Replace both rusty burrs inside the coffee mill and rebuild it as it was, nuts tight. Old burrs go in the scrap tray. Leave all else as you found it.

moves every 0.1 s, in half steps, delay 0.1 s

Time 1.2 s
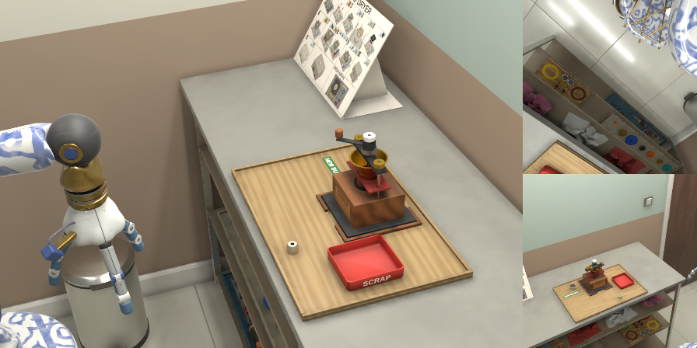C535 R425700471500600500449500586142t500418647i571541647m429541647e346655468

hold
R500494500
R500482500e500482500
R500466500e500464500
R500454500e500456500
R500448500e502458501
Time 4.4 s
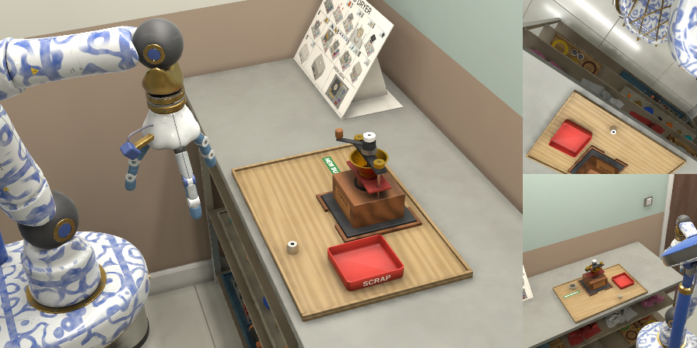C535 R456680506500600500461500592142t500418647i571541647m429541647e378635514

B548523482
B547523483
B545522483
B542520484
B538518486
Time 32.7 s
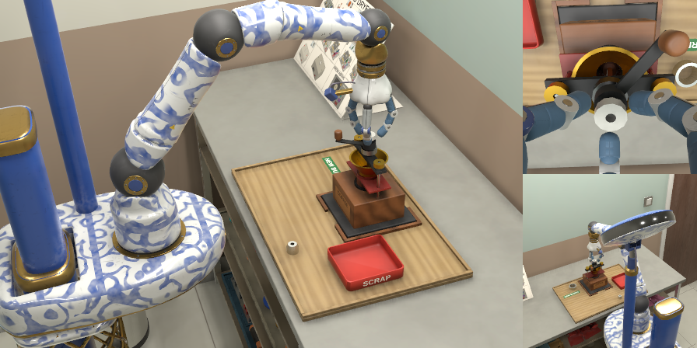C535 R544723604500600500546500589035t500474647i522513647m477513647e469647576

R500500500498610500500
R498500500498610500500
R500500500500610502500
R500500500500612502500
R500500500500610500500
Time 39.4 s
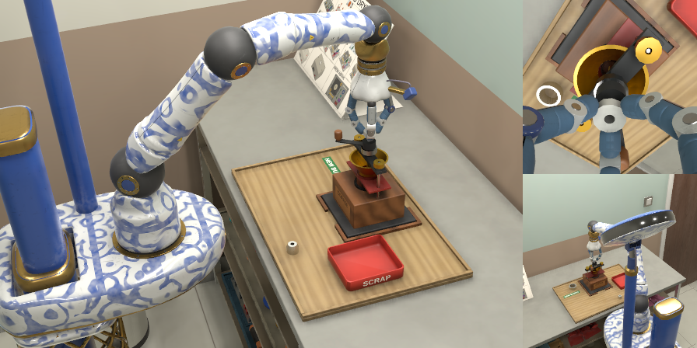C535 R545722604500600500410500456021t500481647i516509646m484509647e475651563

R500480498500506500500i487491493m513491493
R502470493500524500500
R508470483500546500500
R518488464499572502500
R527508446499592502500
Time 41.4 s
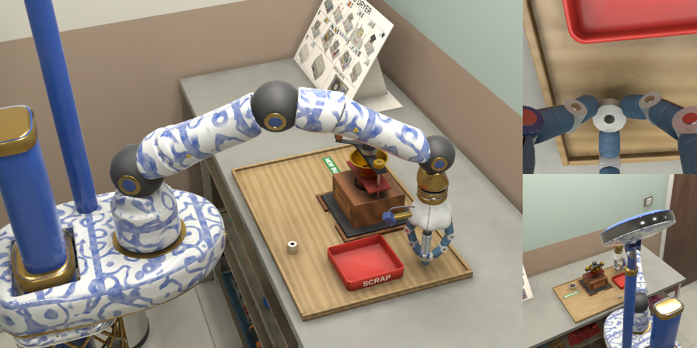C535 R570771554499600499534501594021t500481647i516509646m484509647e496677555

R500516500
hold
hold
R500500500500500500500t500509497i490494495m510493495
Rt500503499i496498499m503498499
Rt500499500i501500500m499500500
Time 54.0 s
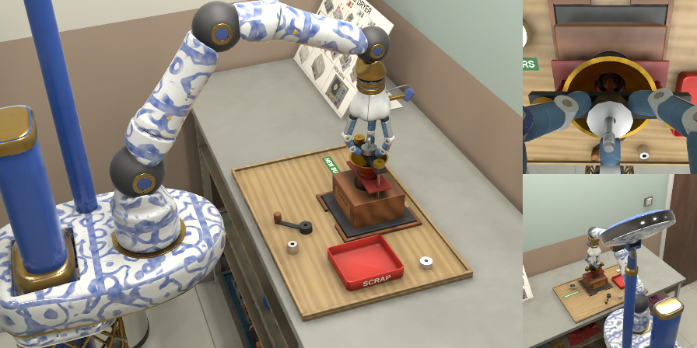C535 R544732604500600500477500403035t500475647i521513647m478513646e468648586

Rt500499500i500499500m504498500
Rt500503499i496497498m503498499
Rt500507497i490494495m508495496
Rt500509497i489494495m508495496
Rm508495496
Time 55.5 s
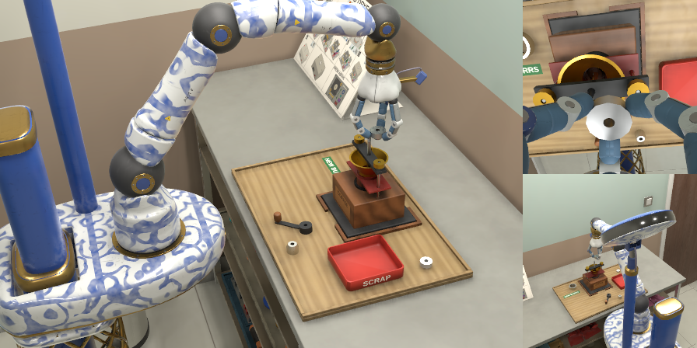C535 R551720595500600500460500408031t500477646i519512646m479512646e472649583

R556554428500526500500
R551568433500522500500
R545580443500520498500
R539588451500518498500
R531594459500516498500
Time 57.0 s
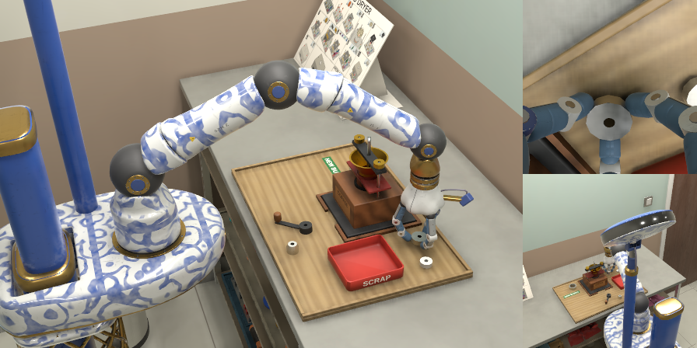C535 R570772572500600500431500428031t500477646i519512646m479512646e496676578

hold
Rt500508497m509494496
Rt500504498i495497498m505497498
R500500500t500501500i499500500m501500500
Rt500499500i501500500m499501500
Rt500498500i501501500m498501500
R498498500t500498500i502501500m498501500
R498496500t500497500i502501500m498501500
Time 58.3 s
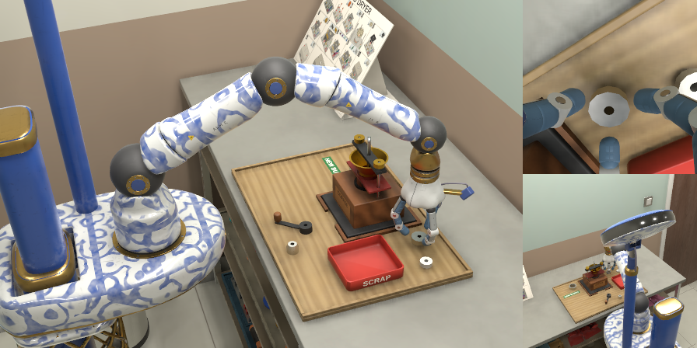C535 R569765572500600500430500429046t500469646i527516647m473515646e493671578

R490400509502510501500
R483398515502512501500
R472402521505514503500
R463410532505516505500
R455418541505518505500
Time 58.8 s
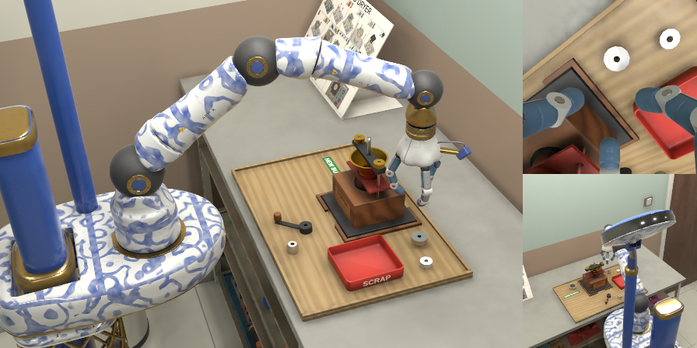C535 R564738576500600504422502437047t500469646i527516647m473515646e483659579

R446434547505522505500
R441454550508528506500
R447474544508526506500
R465490532505522505500
R480498518505514505500
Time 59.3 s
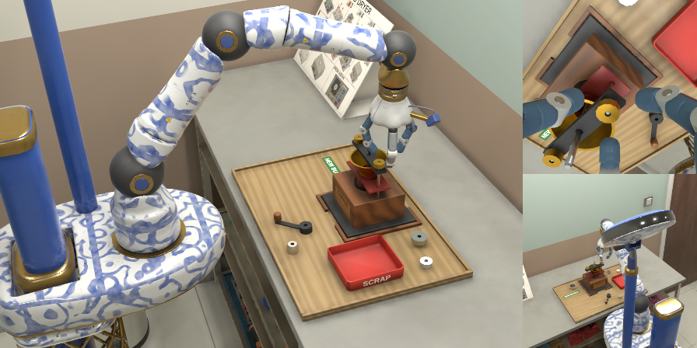C535 R550725589498599510410502456047t500469646i527516647m473515646e471649582

R491502506503506503500
hold
R500500500
hold
R500504500498500499500t500505500i496497500m504498500
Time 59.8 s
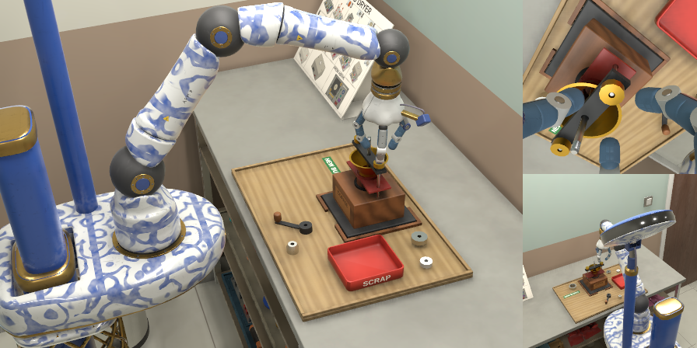C535 R548725590497599512408502460047t500469646i527516647m473515646e470649582

R500514500493498498500
R499526502489498497500i496498500m504498500
R499536504484498496500t500503499i495498498m504497499
R499534502486498495500t500501500i499500500m501499500
R500524502491498498500
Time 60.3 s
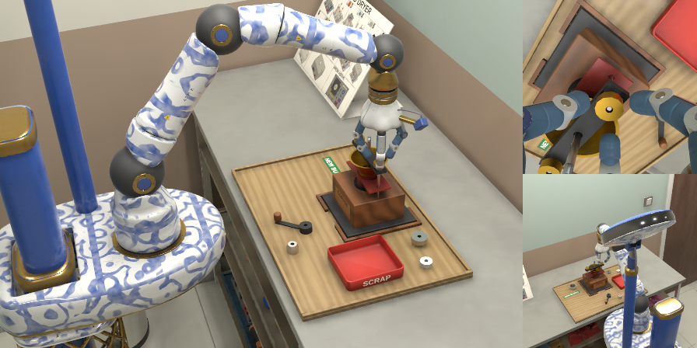C535 R548732591500600502409500459035t500474646i522513646m478512646e470649586

R500512500496500499500
hold
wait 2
R500500500
Rt500505500i496497500m504498500
hold
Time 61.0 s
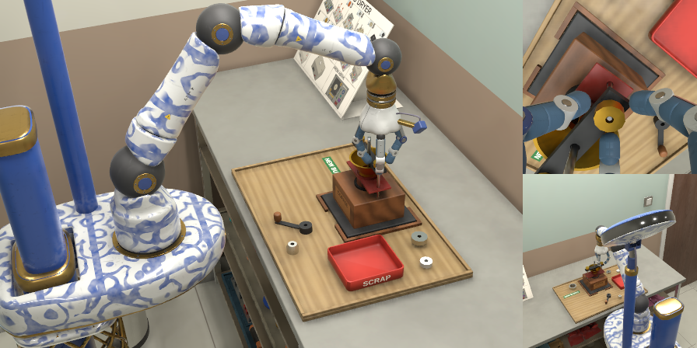C535 R548733591500600500409500459036t500474646i523513647m478513646e470649586

Ri496497500
Rt500505500i495497500m504498500
Ri495498500m504498500
Rt500505500i495498500m504498500
Rt500499500i499500500m504498500
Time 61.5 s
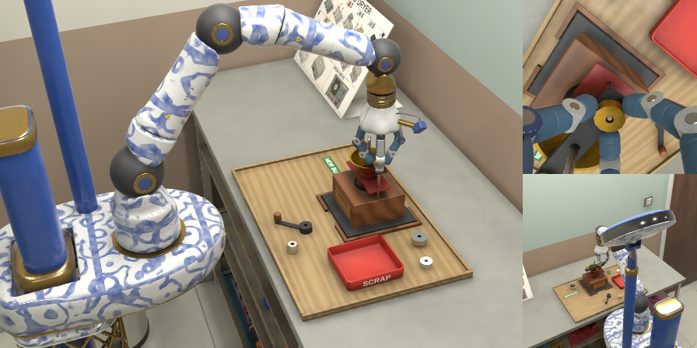C535 R548733591500600500409500459023t500481647i517510647m483510646e470649586

Rt500504498i494497497m504498498
Rt500513494i484490491m514492492
Rt500521490i475486484m523487485
Rt500516492i479488488m518489489
hold
R498498500500496500500t500517491i477487486m520487487
R500498500500488500500t500520490i475486484m522486485
R500498500500482500500t500518491i477487485m521487487
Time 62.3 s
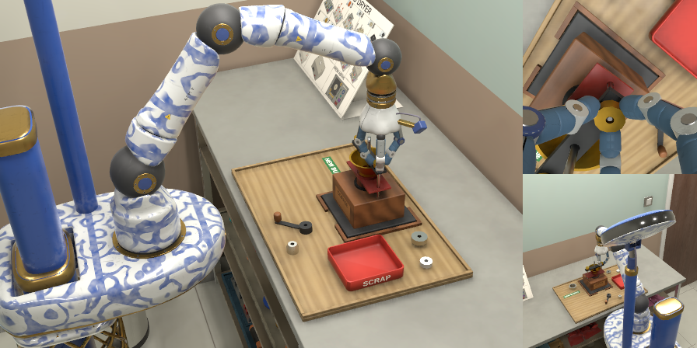C535 R548734591500600500410500456018t500483646i515509646m486508646e470649586

R498498500500482500500t500516492i480488487m519489488
R498498500500482500500t500515492i481488488m518490489
R498498500500484500500i482487488
R498498500502486500500t500518491i480485486m522490487
R498498500502486500500t500520490i478483484m525489485
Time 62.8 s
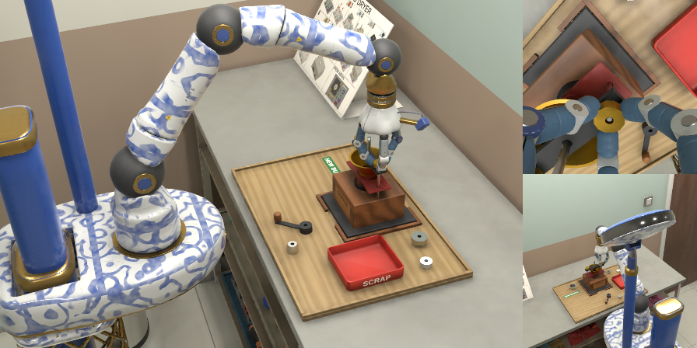C535 R548734590500600500418500442018t500483646i514510646m484507646e470649585

R498498500500488500500t500522488i476481481m527489482
R498498500500490500500i476481482
R498498500500490500500i477481482
R498498500500492500500i477480482m528490482
R499498502500494500500
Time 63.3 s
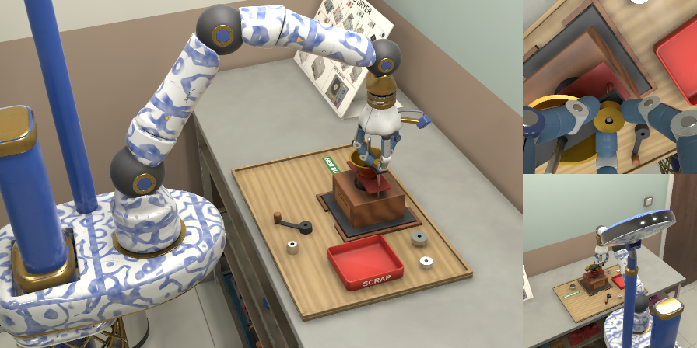C535 R548734590500600500424500435018t500483646i512511646m484506646e470649585

Ri478479482m529491482
hold
hold
R498498500500492500500t500521488i480478483m528493483
R498498500500484500500t500520489i481478484m528493484
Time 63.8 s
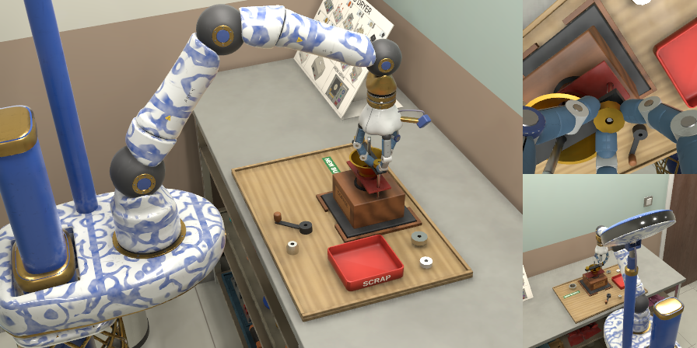C535 R548734590500600500427500432018t500483646i512511646m484506646e470649585

hold
Ri482478485m527495485
R498498500500498500500
Rt499519490i483477485m527496485
R498498500500496500500
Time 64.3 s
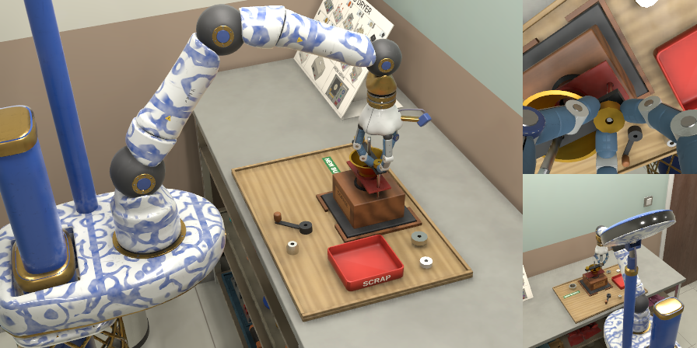C535 R548734590500600500430500429018t500483646i513510646m484506646e470649584

R498498500500490500500
R498498500500486500500
R498498500500488500500t499519490i483477485m527496485
hold
hold
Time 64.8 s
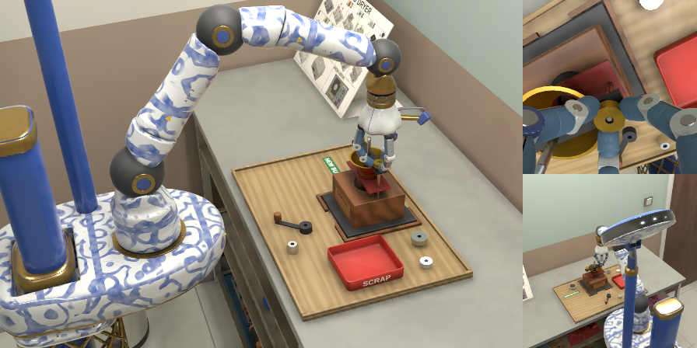C535 R548734591500600500435500424018t500483646i515508647m486509645e470649584

Rt499519490i481480484m524493486
Rt499519490i478485484m520490487
Rt500510496i486496494m507492496
R503496497t500499500i498503500m496498501
R501494498500502500500i499503501m496499501
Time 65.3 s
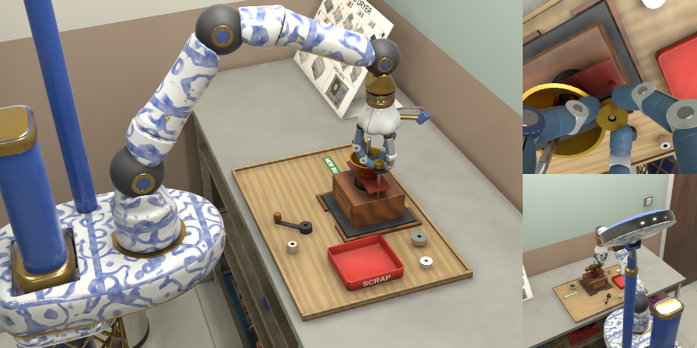C535 R548733591500600500436500423021t500482646i520500646m492515645e470649584

R501494498500504500500t500498500i500504500m496499500
R500492498504516501500t500498500i501504501m497498500
R500486498509532504500t500498500i501504500m497499500
R501484498510552508500t500495500i504507500m492500501e505502488
R501488498511572510500i502507500m493500501
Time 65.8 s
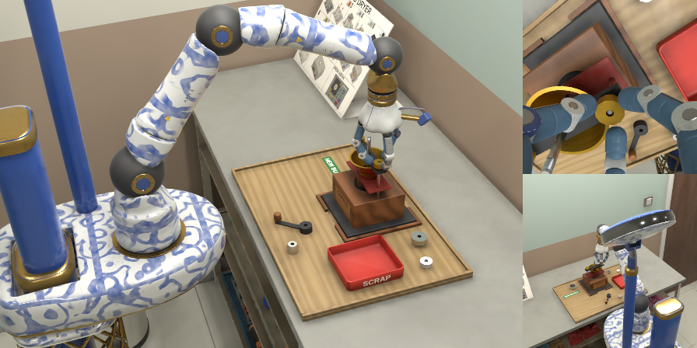C535 R548731590498600506419502441026t500478647i521506647m485514646e471649583

R500496498509578510500i501506500m494499501
R500506498504572509500
R500516500502564508500m498499500e506510530
R500518500500550506500e505518559
R500512502499536504500i500501500e503524569
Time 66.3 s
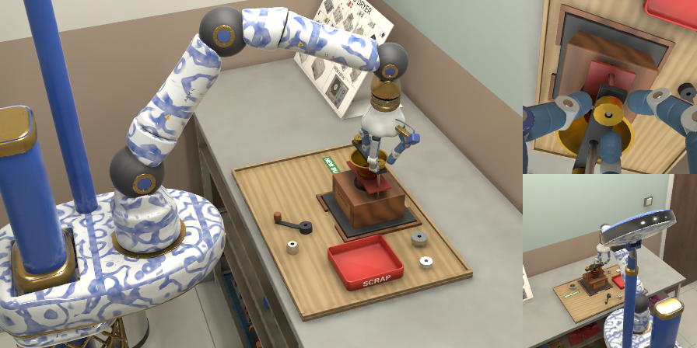C535 R548733590496599512400496501033t500475647i522512647m479513646e472651589

R500504502499518502500e501518545
hold
hold
hold
Rt500503500i497499500m502499500
Rt500505500i495497500m503498500
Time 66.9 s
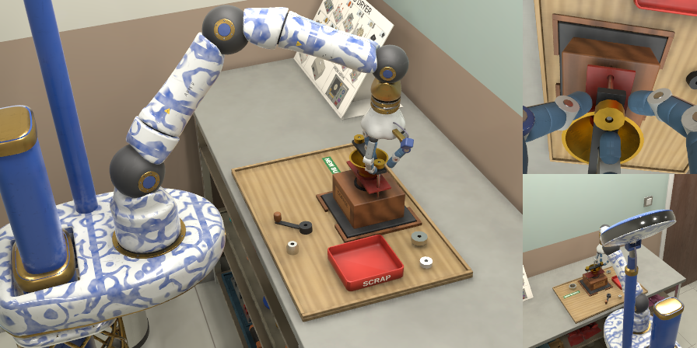C535 R548733591496599512401495509034t500475647i522512647m479513646e472654595

Rt500505500m503498500
Rt500505500i495497500m504498500
Rt500505500i495497500m504498500
Rt500500499i495497500
Rt500499499i499500499m504497500
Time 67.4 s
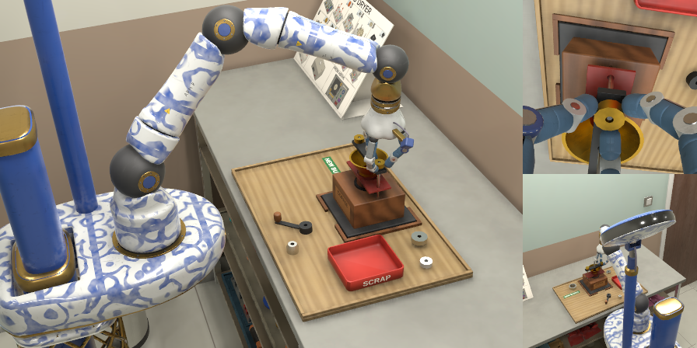C535 R548733590496599512401495509022t500481647i516510648m483510647e472654595

Rt500507497i492495496m506496497
Rt500514495i485491491m513492493
Rt500517493i481489489m516491490
Rt500513495i485490492m513493493
R498500500501490498500t500513494i483488490m515492491
R498498500501480498500t500515493i482487488m517491490
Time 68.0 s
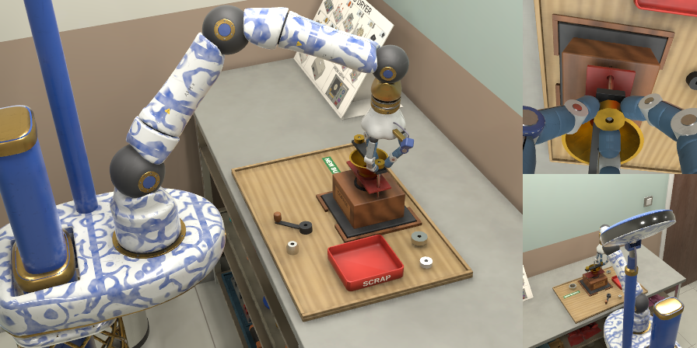C535 R548733590497599512400496507020t500482647i515510647m485509646e472653595

R500498500501476498500t500517492i480486487m519490489
R500500500501474496500i480485487m518490489
R500500500501470496500i481483487
R500498500501468496500i483482487
R500498500503466495500
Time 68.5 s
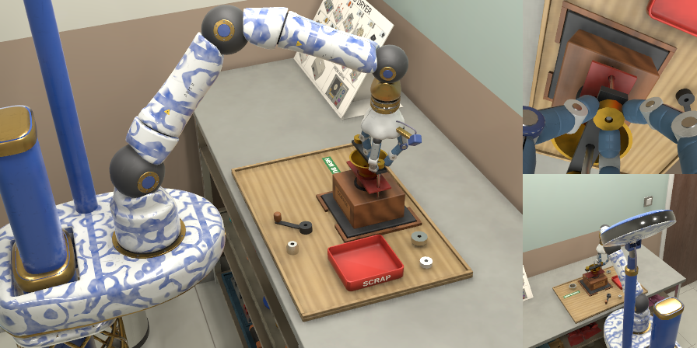C535 R548733590496599511402499480020t500482647i512513647m485508646e472653593

R500498500503462495500i485479487m518491489
R502498500502440493500
R502498500503416489500i487478488m516490490
R502498500505402486500
R502498500505396486500i488477488m515490491
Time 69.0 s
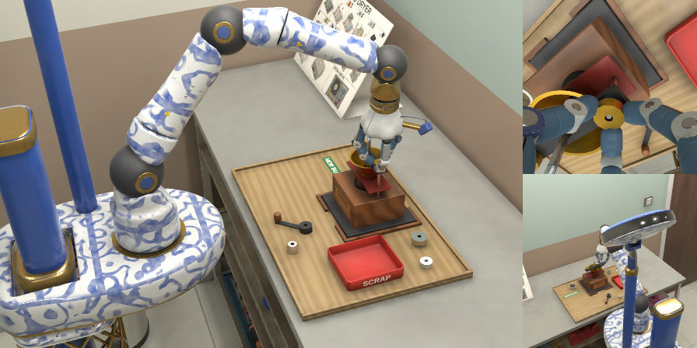C535 R548733590496599511434506425018t500481647i512512646m488509645e472651589

R502498501505394486500
R502498501505392486500
R503498503505392486500m513491492
R503498503505392486500
R501498504505392486500i486478488m511491493
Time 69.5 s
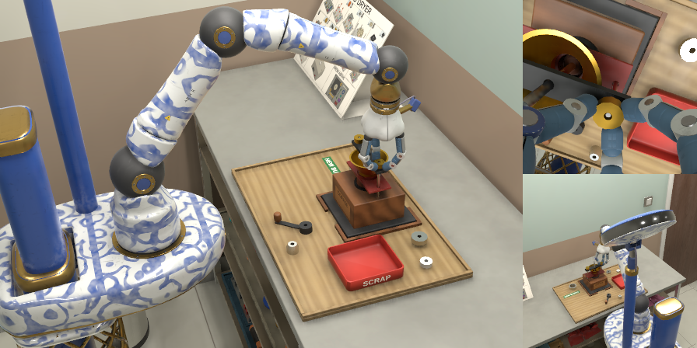C535 R548733590496599511530512405018t500481647i514510646m489509644e472650583

R501498506505392486500
R500498506505392486500
R500498506505392488500t500519490i486478487m509491494
R498498507505394488500
R497498505505392488500
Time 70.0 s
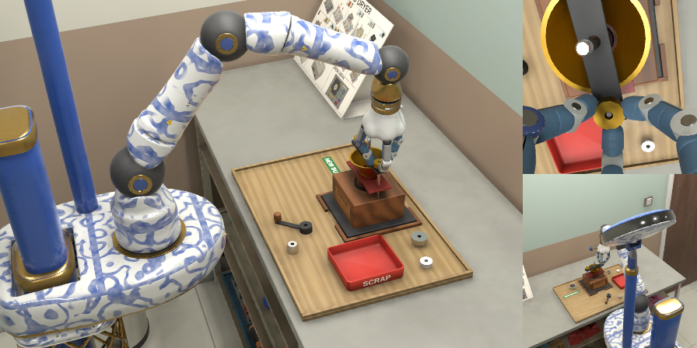C535 R549733590497599511597506476018t500481647i515510647m489509644e473649578

R495498505505392486500
R495498505505392486500i485478486m508490494
R495498503505392488500
R495498503503392489500
R494498501505392486500
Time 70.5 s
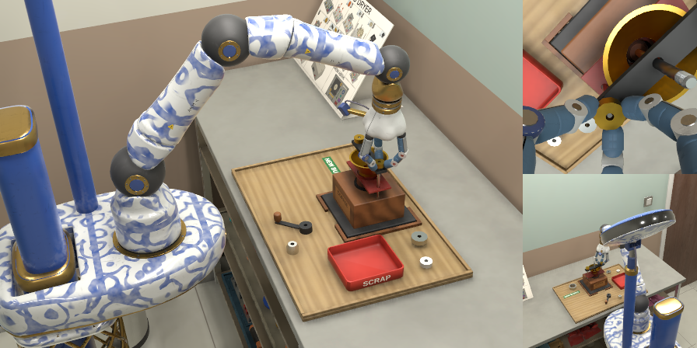C535 R549733590497599511570494571018t500482647i515510647m489510644e473649572

R494498501505394486500i484478486m508489495
R494498500505394486500
R496500499503392489500i481486487m512488492
R498500499503392489500
R499500502505394486500t500517491i484500493m517485488
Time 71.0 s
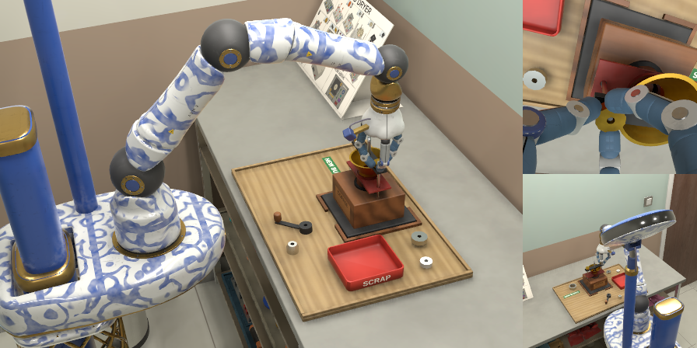C535 R548733590496599511476488596017t500485645i514493642m483509647e474650567

R499498502505394486500i487506497m519484487
R499498502505392486500t501515492i486508497
R499498504505392486500
R497498505505394486500i484507496m520488488
R495498505505398486500m522490487
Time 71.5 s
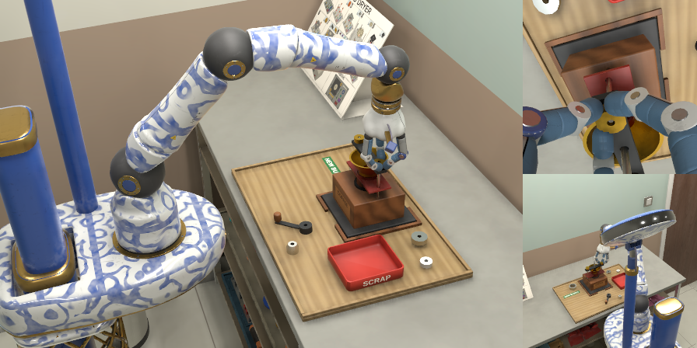C535 R549733590497599511405494529017t500485645i514497643m480503646e475651561

R495498505503406489500i484507495m523492487
R493500506502430493500i483505495m526494487e506510476
R491502504503456495500i482503493m525498488e509518456
R491502504501478498500i480501492m521503492e507516463
Rt500513493i480499491m522505492
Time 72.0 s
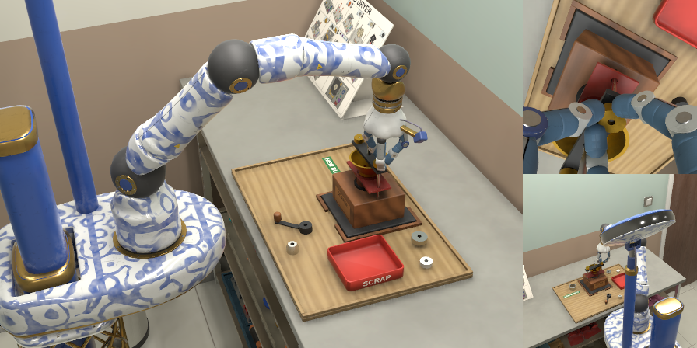C535 R549733590498599511404501473014t500487644i513504645m482497643e477654553

hold
Rt500511494i481497490m523506491
Rt500508496i486496493m518501493
R488502503t500502499i495499498m506501498
Rt500499500i500501500m499500500e502504491
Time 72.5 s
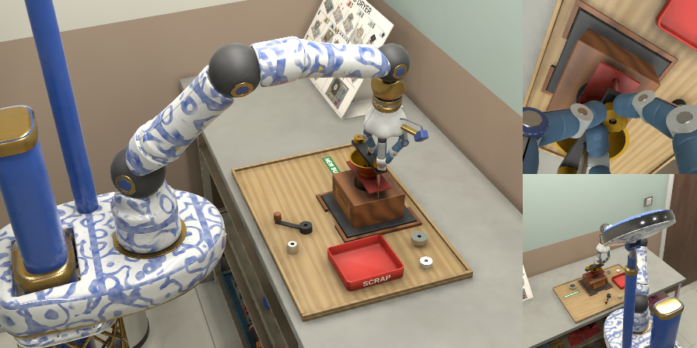C535 R549732590498599511404501473014t500488644i516502645m483497644e477654553

R490500501501506504500t500499500i500502500m498501500
R492496502501514504500t500499500i500503500m497502501
R495490503500538506500t500500499i500503499m497502500e499496504
R497484503497564511500t500496500i504505500m495505501e497492511
R500484500497586513500t500492501i505508500m497509502e495490520
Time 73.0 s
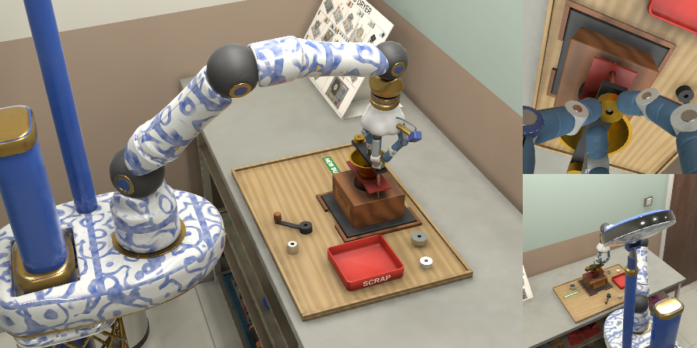C535 R548730591497599512400496500021t500484644i518506645m480499644e476654553

R500488502497602513500i504506501m498510502e491486529
R500492502495606514500t500495502m500509502e490486532
R500496500495608514500m500506501
R500500500495608514500
R500500500495608514500i500501500
